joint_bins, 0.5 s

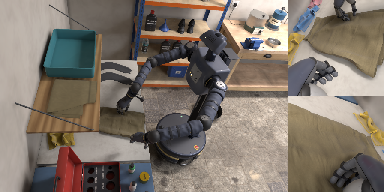R joints 68 8 -78 63 47 -55 35, 665 44 817, 0 0 -100, 91 42 0, 22, tips 15 28 124, 21 64 125, 4 66 125, -12 59 121, -28 61 109. L joints 91 49 -102 53 126 -66 -64, 640 385 909, -5 7 -100, -52 85 8, 72, tips 15 -4 124, 21 -91 126, 4 -90 125, -12 -90 121, -28 -92 108. Torso joints 654. Base. Camera 1001 1087 2204, -28 -62 -73, -95 28 13

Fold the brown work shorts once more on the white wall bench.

127 128 128 127 127 128 128 59 128 128 128 128 128 128 128 128 128 128 128 128 128 128 128 138 126 103 189 100 199 241 122 128 119 127 128 135 128 128 134 128 128 136 128 128 137 128 129 128 128 128
